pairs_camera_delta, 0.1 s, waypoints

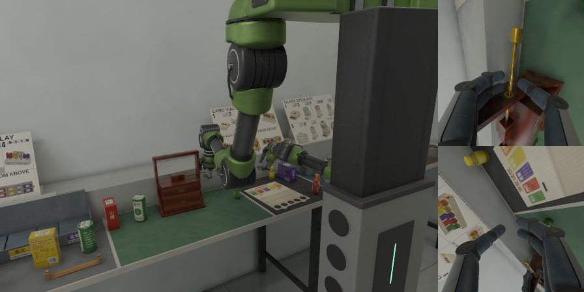R 207 88 1474, -34 53 78, -7 81 -58, 18, tips 0 -18 146, 12 17 147, -12 17 147. L -70 120 1434, -25 52 82, 33 84 -44, 22, tips 0 20 145, 12 -19 146, -12 -19 146. Base. Camera 664, -4 -96 -27

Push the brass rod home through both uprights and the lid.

R: position x=+0 y=+0 z=+1 rotation rx=+0.1 ry=-0.4 rz=-0.2 grip=-1 thumb thumb_x=+0 thumb_y=-1 thumb_z=-1 index index_x=+0 index_y=+0 index_z=+0 middle middle_x=+0 middle_y=+0 middle_z=-1 | L: position x=+21 y=-3 z=+8 rotation rx=+0.0 ry=-0.1 rz=-0.4 grip=+2 thumb thumb_x=+0 thumb_y=+1 thumb_z=+0 index index_x=+0 index_y=-1 index_z=+0 middle middle_x=+0 middle_y=-1 middle_z=+0 | base forward=+0 left=+0 turn_left=+0.0
